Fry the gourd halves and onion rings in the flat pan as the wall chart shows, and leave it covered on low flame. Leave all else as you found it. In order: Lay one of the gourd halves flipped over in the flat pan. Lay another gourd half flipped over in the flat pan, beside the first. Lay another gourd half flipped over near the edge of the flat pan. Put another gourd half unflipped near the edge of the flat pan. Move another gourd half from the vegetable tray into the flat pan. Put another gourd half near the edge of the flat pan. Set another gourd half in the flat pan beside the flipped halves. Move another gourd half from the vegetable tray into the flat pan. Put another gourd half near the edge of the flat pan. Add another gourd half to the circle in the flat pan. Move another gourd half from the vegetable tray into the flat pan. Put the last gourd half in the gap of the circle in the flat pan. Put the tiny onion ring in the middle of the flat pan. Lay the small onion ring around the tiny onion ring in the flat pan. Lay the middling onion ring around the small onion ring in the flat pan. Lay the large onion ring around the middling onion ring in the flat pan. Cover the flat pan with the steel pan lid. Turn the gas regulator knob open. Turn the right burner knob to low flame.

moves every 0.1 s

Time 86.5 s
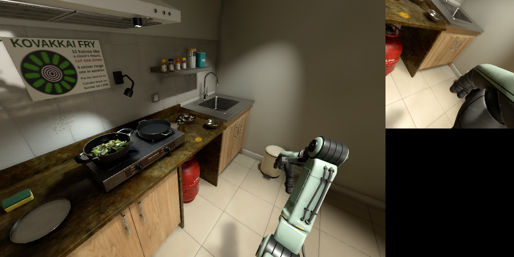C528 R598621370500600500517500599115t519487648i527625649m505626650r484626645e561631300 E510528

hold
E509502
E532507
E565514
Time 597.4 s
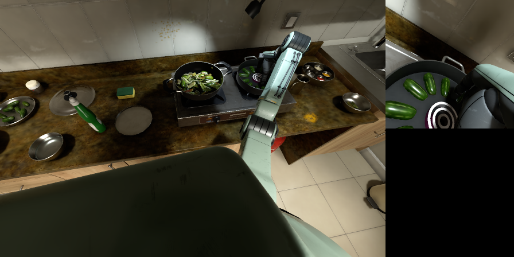C558 R591629416500600500509500600063t519500649i519612650m508553589r487548580e557608317 E576558

R500476500
R498469497500501500500
R496461493502501499500
R492460487504502497500
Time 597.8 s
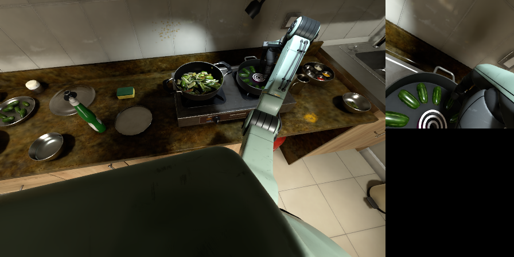C558 R590615415501600502510498599063t519500649i519612650m508553589r487548580e557604319 E576558

R488464480506503496500
R485469477507503496500
R484469475508504496500
R483467472508504496500
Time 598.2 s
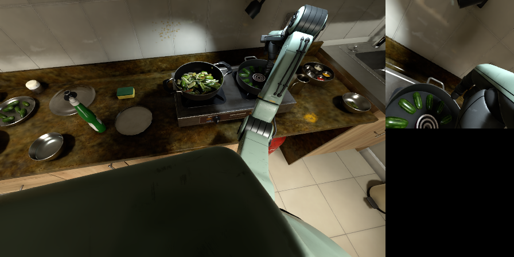C558 R585600406508599513515486598063t519500649i519612650m508553589r487548580e554611316 E576558

R483468473508504496500
R485472477507503496500
R490483485504502498500
R496493494
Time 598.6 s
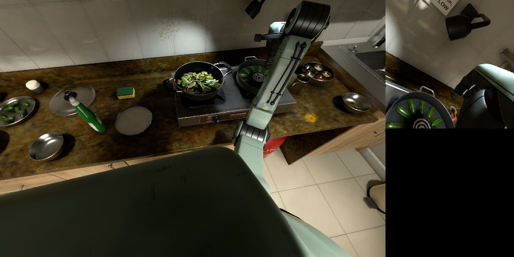C557 R579588397514596524518474595063t519500649i519612650m508553589r487548580e552615315 E576558

hold
hold
hold
R500500499 B499500500
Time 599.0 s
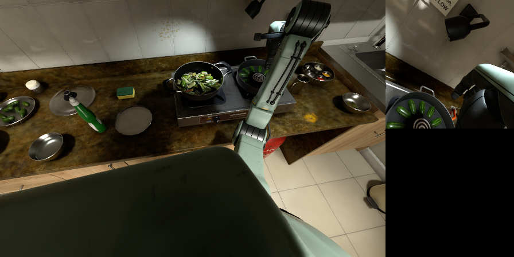C558 R578588397514596523519474595063t519500649i519612650m508553589r487548580e551615315 E576558

B497500500
B494500500
B490500500
B487500499
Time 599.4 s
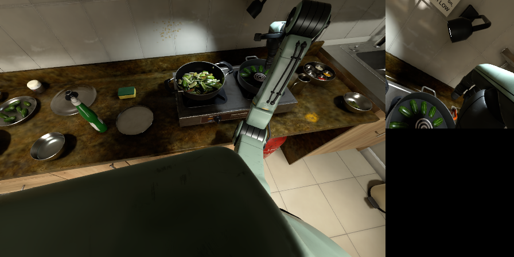C558 R578588396514596523519475595063t519500649i519612650m508553589r487548580e551615315 E576558

B484500499
B481500499
B478500498
B475500498
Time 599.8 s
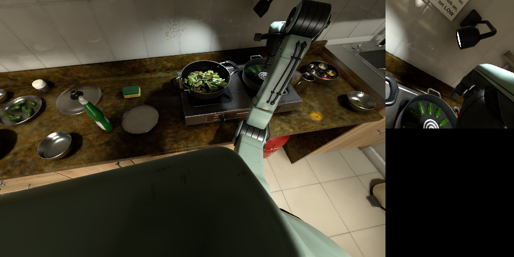C558 R578588396514596523519475595063t519500649i519612650m508553589r487548580e551615315 E576558

B472500498
B470500498
B467500498
B464500498
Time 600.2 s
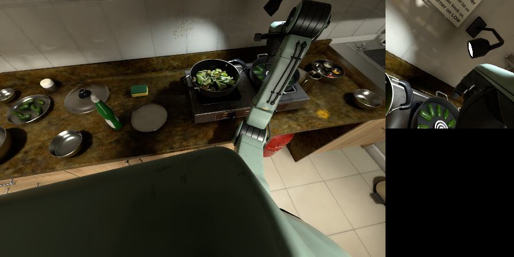C558 R578588397514596523519475595063t519500649i519612650m508553589r487548580e551615315 E576558

B461500498
B458500497
B456500497
B454500497
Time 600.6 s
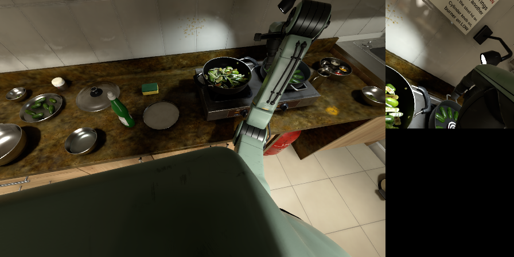C558 R579588397514596523519475595063t519500649i519612650m508553589r487548580e549615315 E576558

B451500497
B449500497
B447500497
B445500496
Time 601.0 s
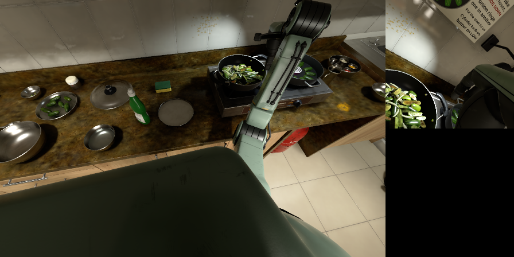C558 R579588397514596523519475595063t519500649i519612650m508553589r487548580e551615315 E576558

B443500496
B442500496
B440500496
B439500496
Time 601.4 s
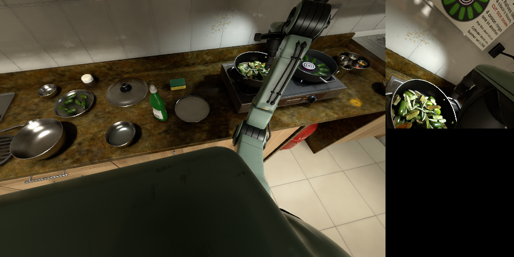C558 R579588397514596523519475595063t519500649i519612650m508553589r487548580e548615314 E576558

B438500496
B436500496
B435500496
B434501496
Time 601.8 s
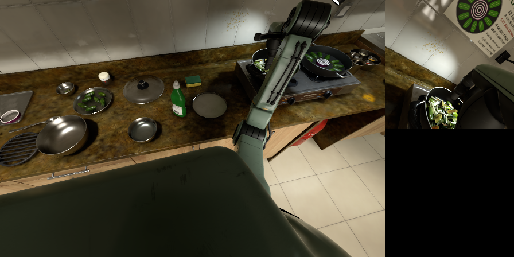C558 R579588397514596523519475595063t519500649i519612650m508553589r487548580e551615315 E576558

B434501496
B433500497
B433500498
B432500496
